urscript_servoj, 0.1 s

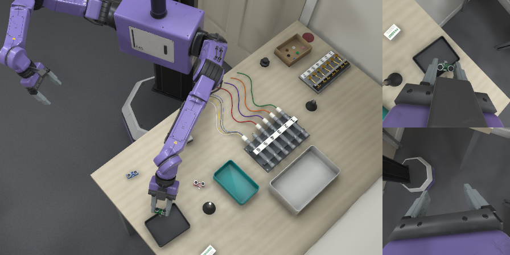R joints -43 122 -125 92 106 103 -99, 499 -255 149, -4 46 -89, 100 8 0, 84. L joints 130 13 14 56 -16 -51 32, 750 312 99, 54 9 -84, 16 -99 0, 41. Torso joints 553. Base. Camera 1143 539 1580, -44 -15 -89, -37 93 3
servoj([-0.7429, 2.1331, -2.1840, 1.5993, 1.8531, 1.8021, -1.7295]) # right
rq_move(27) # right
servoj([2.2663, 0.2299, 0.2364, 0.9790, -0.2789, -0.8936, 0.5547]) # left
rq_move(145) # left
set_torso([0.553])
set_base([0.000, 0.000, 0.0000])

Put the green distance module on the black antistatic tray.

servoj([-0.7427, 2.1325, -2.1844, 1.5991, 1.8530, 1.8033, -1.7310]) # right
servoj([2.1278, 0.2678, 0.2413, 0.8673, -0.2872, -0.8377, 0.4776]) # left
rq_move(171) # left
set_base([0.000, 0.000, 0.0002])
